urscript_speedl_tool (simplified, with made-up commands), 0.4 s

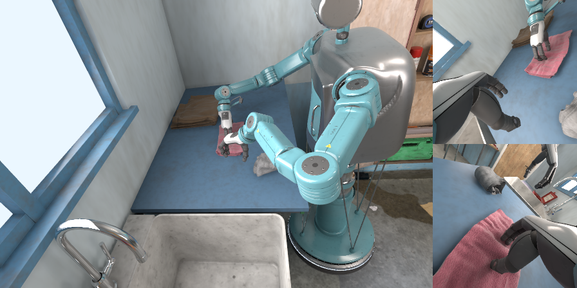R -61 764 1027, 0 100 -2, -8 -2 -100, 46, tips 15 13 124, 21 74 126, 4 73 125. L -37 647 749, -7 100 5, 84 9 -54, 60, tips 15 -10 124, 21 -84 126, 4 -84 125. Base. Camera 1634, -11 61 79, 99 17 0

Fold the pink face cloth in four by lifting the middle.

right: speedl(in_tool([0.000, 0.001, 0.000, -0.02, -0.01, 0.00]), a=5)
right: rq_move(172)
right: set_thumb([-0.001, 0.012, 0.000])
right: set_index([0.000, -0.015, 0.000])
right: set_middle([0.000, -0.014, 0.000])
left: speedl(in_tool([0.000, 0.000, 0.000, 0.00, 0.00, 0.00]), a=5)
left: rq_move(96)
left: set_thumb([0.000, 0.000, 0.000])
left: set_index([0.000, 0.000, 0.000])
left: set_middle([0.000, 0.000, 0.000])
set_base([0.000, 0.000, 0.000])
